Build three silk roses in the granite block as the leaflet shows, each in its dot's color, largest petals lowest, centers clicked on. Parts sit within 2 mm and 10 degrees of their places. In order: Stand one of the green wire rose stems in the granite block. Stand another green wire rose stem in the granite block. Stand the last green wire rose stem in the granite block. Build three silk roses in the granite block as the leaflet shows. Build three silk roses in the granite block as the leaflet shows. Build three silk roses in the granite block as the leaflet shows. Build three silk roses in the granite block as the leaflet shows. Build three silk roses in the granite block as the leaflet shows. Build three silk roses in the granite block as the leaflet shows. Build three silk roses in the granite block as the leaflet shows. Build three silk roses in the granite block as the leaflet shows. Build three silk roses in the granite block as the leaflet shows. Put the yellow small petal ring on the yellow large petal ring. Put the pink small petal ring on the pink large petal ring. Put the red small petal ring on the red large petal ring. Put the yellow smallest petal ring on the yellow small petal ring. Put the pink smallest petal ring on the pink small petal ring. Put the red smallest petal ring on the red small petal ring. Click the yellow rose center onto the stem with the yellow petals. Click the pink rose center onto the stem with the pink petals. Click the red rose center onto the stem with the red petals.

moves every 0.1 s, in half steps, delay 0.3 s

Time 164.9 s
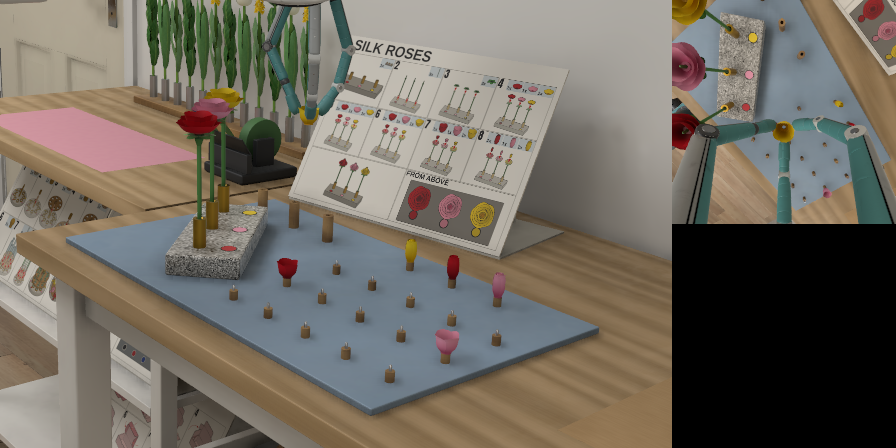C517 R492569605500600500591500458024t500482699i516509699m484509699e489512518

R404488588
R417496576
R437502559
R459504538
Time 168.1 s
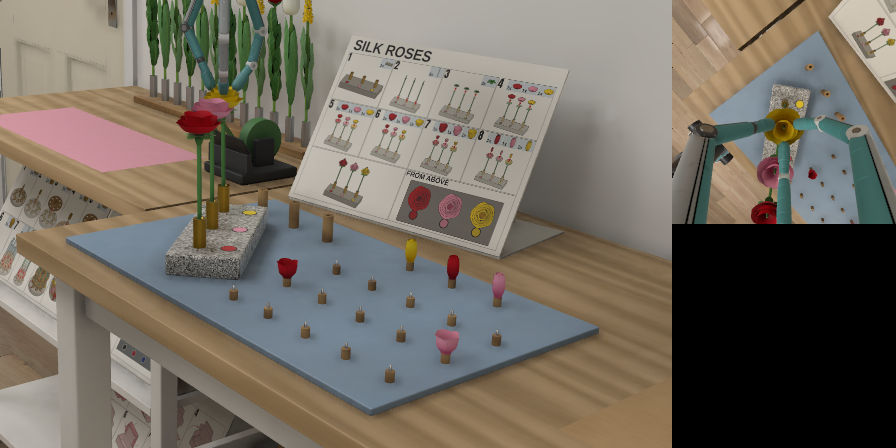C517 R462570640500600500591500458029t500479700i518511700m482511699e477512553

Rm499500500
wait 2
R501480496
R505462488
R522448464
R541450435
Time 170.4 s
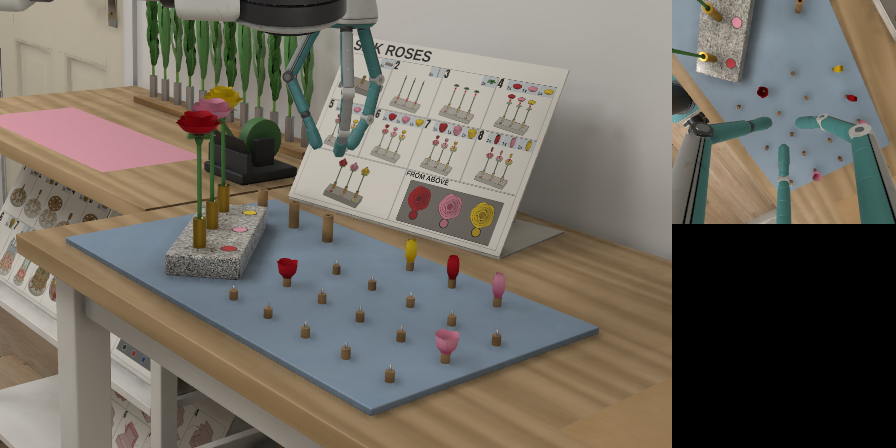C517 R504577576500600500594500466035t500476700i521512700m479512699e489517492

R565558398499494498500
R563562399499494498500
R563564399
R562566401500496500500
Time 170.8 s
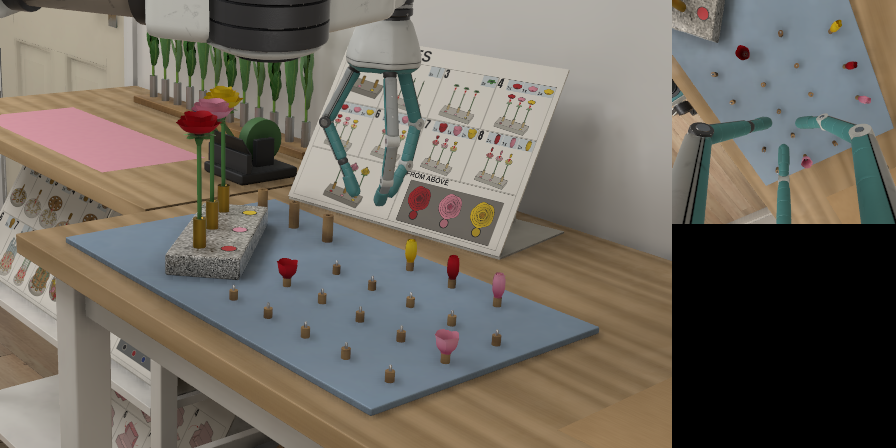C517 R516587558499600500595501469035t500476700i521512700m479512699e485520477

R559566406
R555566414499498498500
R542556433e489504476
R529542451
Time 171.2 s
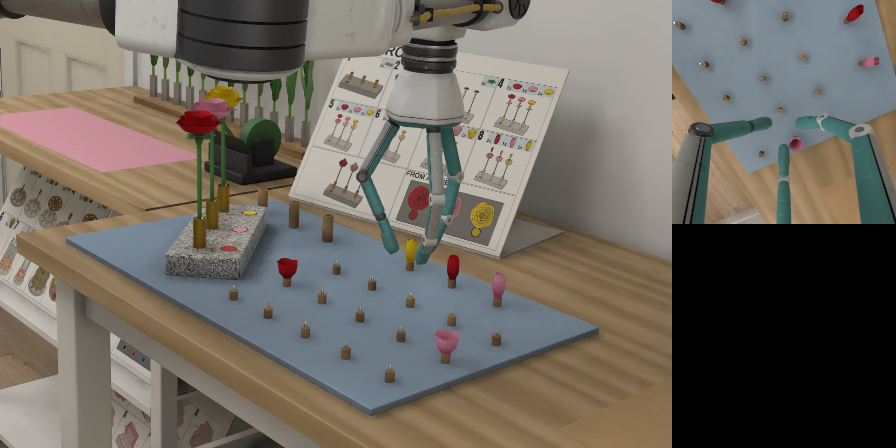C517 R528598541499600500596501472035t500476700i521512700m479512699e481523466

R515522474
R505508488
hold
hold
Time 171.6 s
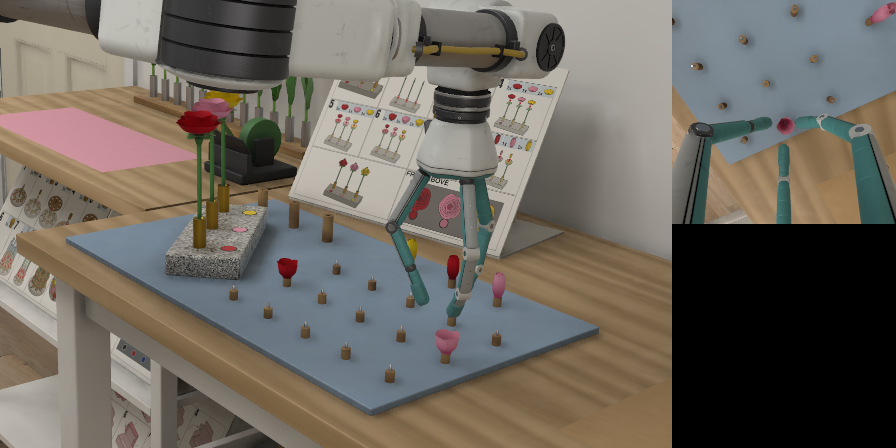C517 R535608530500600500596500473035t500476700i521512700m479512699e479524462

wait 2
R496506501
R496516501
R498528501
R498534501
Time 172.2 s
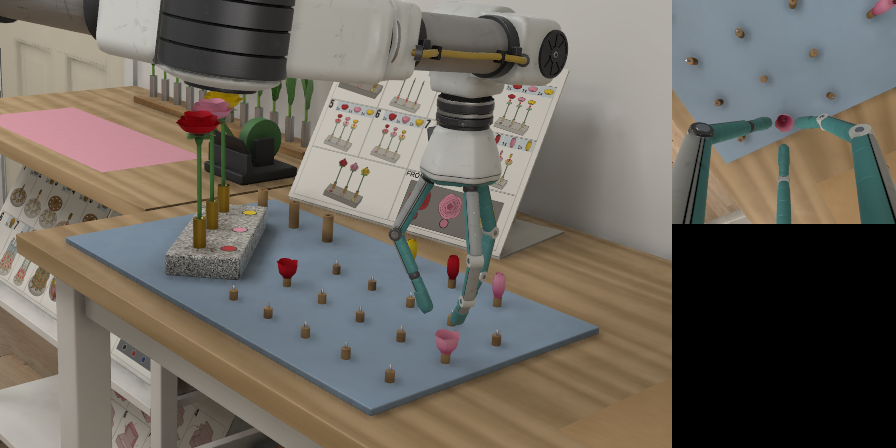C517 R536609529500600500596500472035t500476700i521512700m479512699e478524461

R498534501
R496526501
R496514499
hold
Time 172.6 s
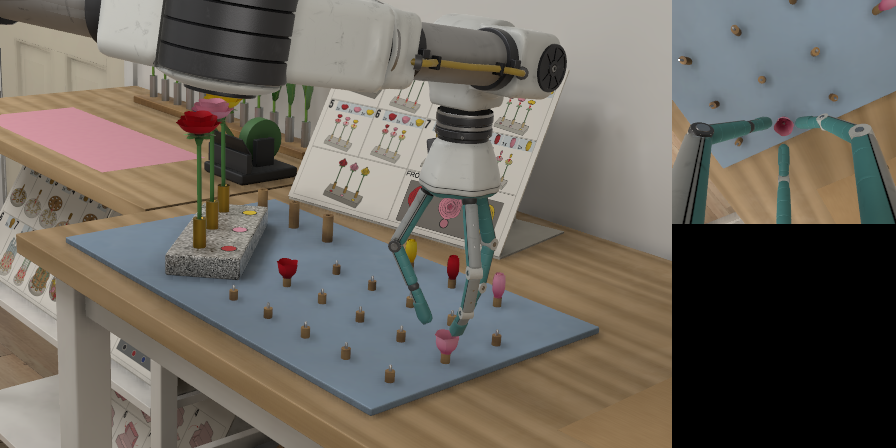C517 R536613529500600500596500472035t500476700i521512700m479512699e479525462

hold
R498498501t500503500i497498500m502499500
Rt500505500i495497500m504498500
Rt500505500m504498500
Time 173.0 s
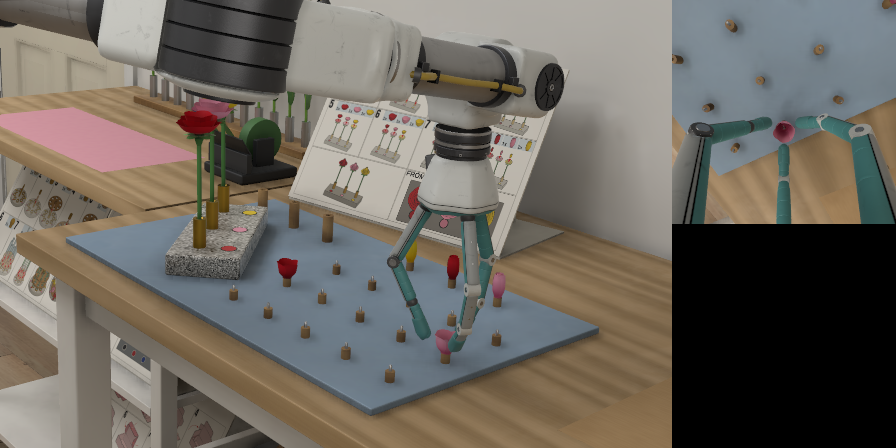C517 R536617529500600500596500472035t500476700i521512700m479512699e479527462

Rt500505500i497498500m504498500
Rt500502500i498499500m502499500
Ri498499499
Rt500501499i497498499m502499499
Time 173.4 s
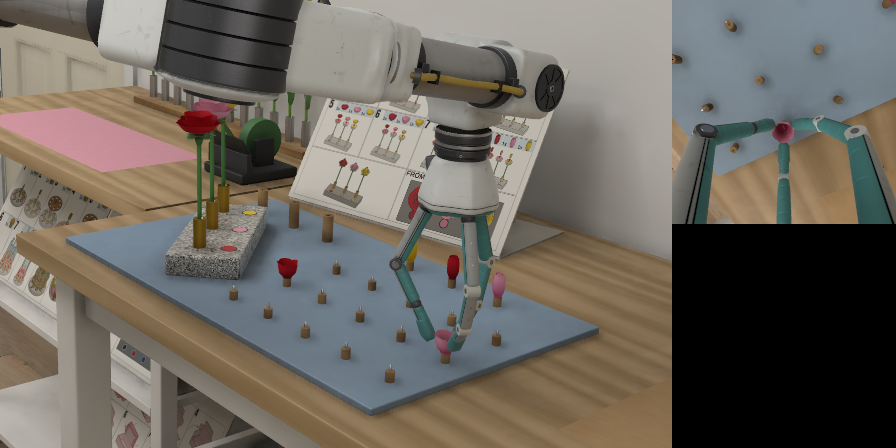C517 R536617529500600500596500472026t500481700i516509700m483510699e479527462

hold
Ri498499500
hold
Rt500501500
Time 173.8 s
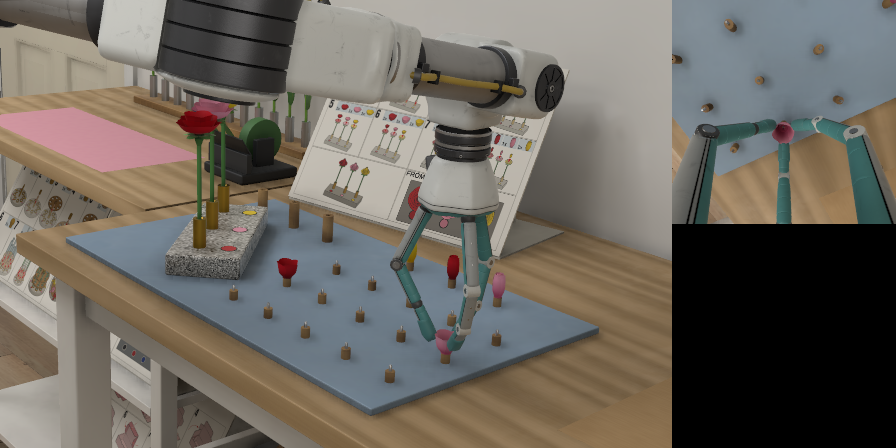C517 R536617529500600500596500472023t500482699i515508699m483510699e479527462

hold
hold
R496486501
R494476502
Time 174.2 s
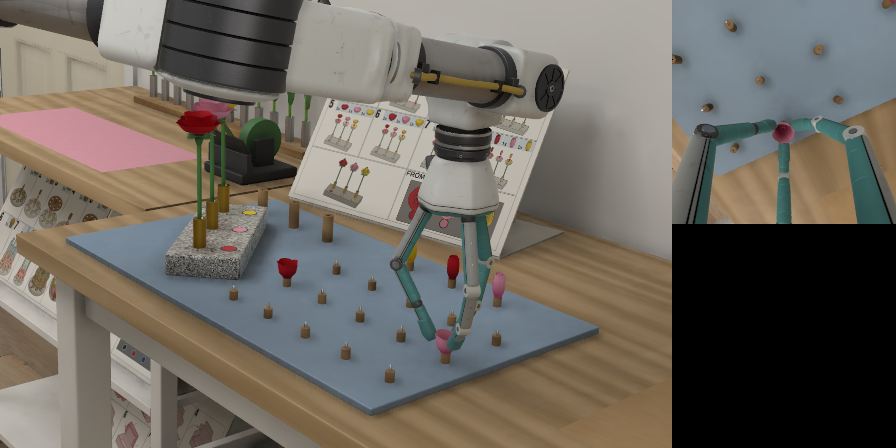C517 R536617529500600500596500472023t500482699i515508700m484510699e479527462

R484462515
R470450530
R451436551
R439426567m501499500
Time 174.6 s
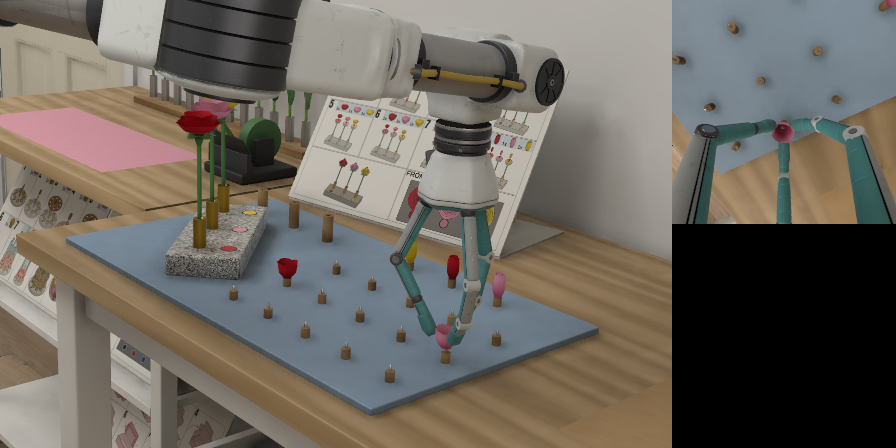C517 R536615530500600500596500472023t500482699i515508700m484510699e479526462

R429422576
R424422580
R423424582i498499499m502499500
R421426583
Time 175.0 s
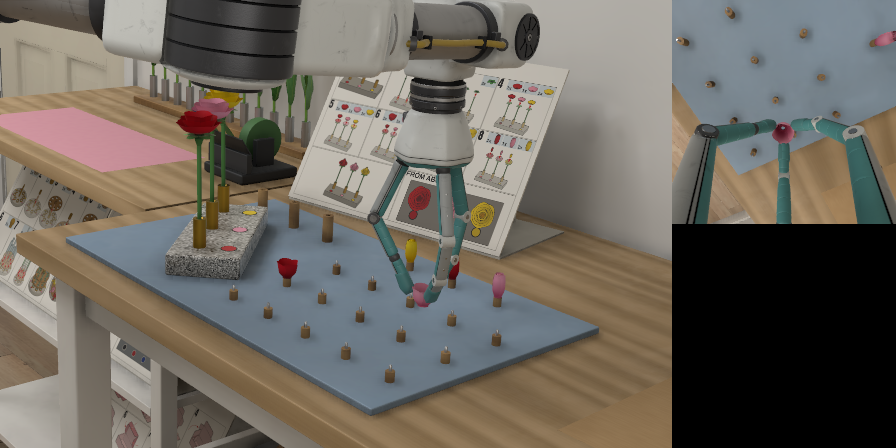C517 R528604538501600500596499472023t500482699i515508700m483509699e479524463

R422430585e522482550
R422430585
R420432586
R418432586
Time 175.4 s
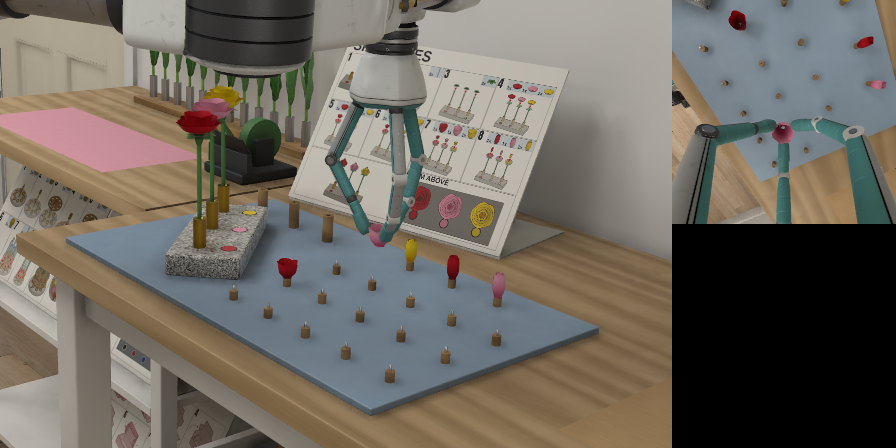C517 R515592552501600500596499472023t500482699i514508699m483509700e482522468

R418436588
R416440589
R416444589
R415446589501500502500
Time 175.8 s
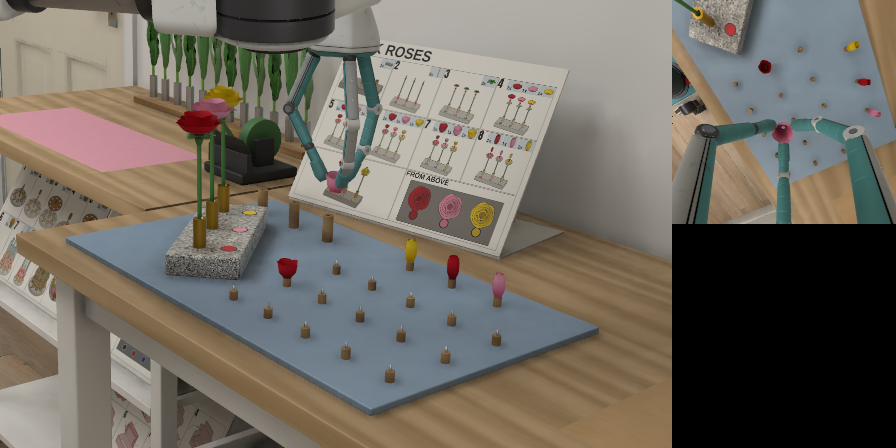C517 R502581567501600500596499472023t500482699i514508699m483509700e486519479

R413450592
R413454592
R412460594e500478601
R412466594e495478604
